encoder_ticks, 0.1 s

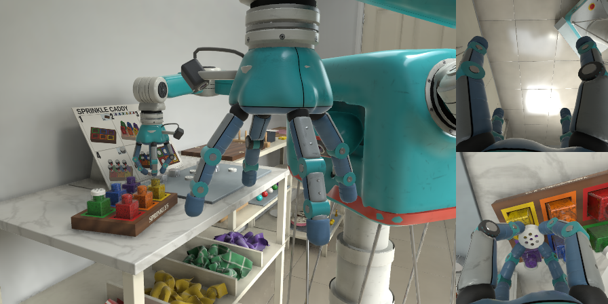R joints 77 67 -72 105 93 -85 53, 461 -287 113, -1 0 -100, 100 1 -1, 29, tips 0 -21 122, 20 0 122, 0 21 122, -22 0 122. L joints 58 79 -29 113 -80 111 -41, 394 372 240, 0 0 -100, 0 -100 0, 126, tips 0 73 123, 73 0 123, 0 -73 123, -73 0 123. Torso joints 405. Base. Camera 516 646 335, -27 -95 -18, -96 27 1
2925,2810,1225,3239,3101,1085,2653,29,0,-21,122,20,0,122,0,21,122,-22,0,122,2714,2945,1717,3335,1138,3315,1582,126,0,73,123,73,0,123,0,-73,123,-73,0,123,405,0,0,2048

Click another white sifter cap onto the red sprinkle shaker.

2963,2689,1216,3137,3090,1069,2675,14,0,-16,119,13,0,119,0,13,118,-13,0,118,2715,2944,1717,3335,1140,3316,1583,126,0,73,123,73,0,123,0,-73,123,-73,0,123,404,0,0,2048
